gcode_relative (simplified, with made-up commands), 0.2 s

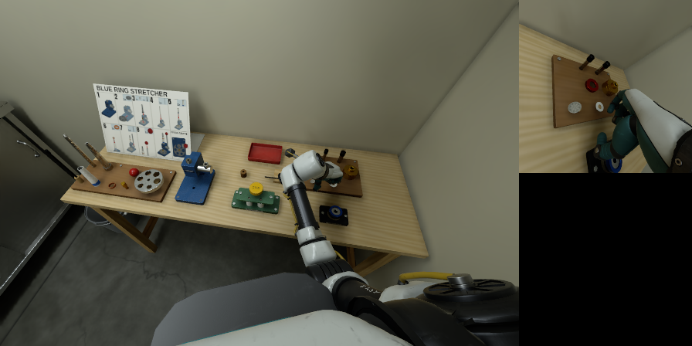R 465 -346 882, -10 -13 -99, 49 -87 6, 25, tips 16 18 108, 17 73 107, 6 43 74, -10 40 66, -21 39 60. Base. Camera 65 -18 1543, 60 -12 -79, -20 -98 0

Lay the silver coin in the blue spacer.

G91 G1 X15.7 Y3.4 Z-5.1 A-3.1 B6.6 C1.4 S25.2
M100 (thumb) 0.2 -2.3 -0.5
M100 (index) -0.2 3.6 1.4
M100 (middle) -0.4 0.0 2.8
M100 (ring) 0.0 0.4 1.4
M100 (little) -0.1 0.4 1.0
